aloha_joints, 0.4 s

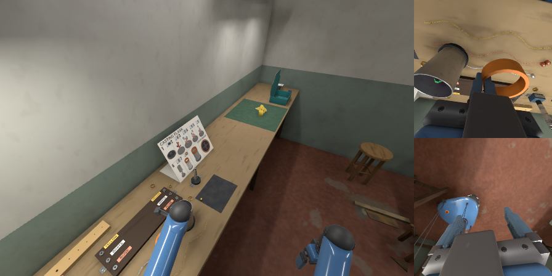R joints 33 -1 111 0 -110 -33, 368 -402 121, 0 0 -100, 0 -100 0, 94. L joints -18 5 104 -15 -104 -109, 475 150 128, 14 22 -97, -85 53 0, 8. Torso joints 830. Base. Camera 117 1 911, 80 1 -60, 2 -100 0
[-0.306, 0.089, 1.808, -0.264, -1.822, -1.899, 0.09, 0.575, -0.014, 1.933, -0.001, -1.919, -0.576, 1.00, 0.830, 0.000, 0.000, 0.000]

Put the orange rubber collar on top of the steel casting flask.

[-0.311, 0.352, 1.655, -0.275, -1.929, -1.924, 0.00, 0.575, -0.012, 1.931, -0.001, -1.919, -0.576, 1.00, 0.830, 0.000, 0.000, 0.000]
